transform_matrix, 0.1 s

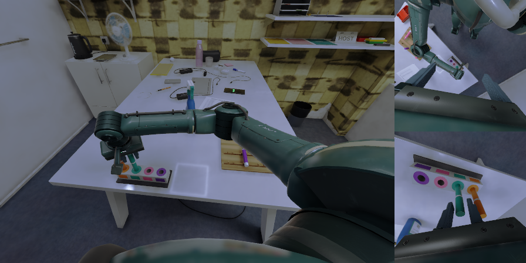R 531 -9 125, 34 -4 -94, 10 99 0, 31. L 287 -31 613, 0 0 -100, 0 100 0, 110. Base. Head -30 41. Camera 103 -42 556, 66 -37 -65, -49 -87 0
right matrix: -0.933 0.102 0.344 0.531 0.095 0.995 -0.035 -0.009 -0.346 0.000 -0.938 0.125; gripper: 0.031
left matrix: -1.000 -0.001 0.001 0.287 -0.001 1.000 -0.002 -0.031 -0.001 -0.002 -1.000 0.613; gripper: 0.110
base: 0.000 0.000 0.000
head: -0.517 0.714

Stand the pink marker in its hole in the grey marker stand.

right matrix: -0.934 0.102 0.343 0.531 0.096 0.995 -0.034 -0.009 -0.344 0.001 -0.939 0.125; gripper: 0.034
left matrix: -1.000 -0.002 0.001 0.287 -0.002 1.000 -0.002 -0.031 -0.001 -0.002 -1.000 0.613
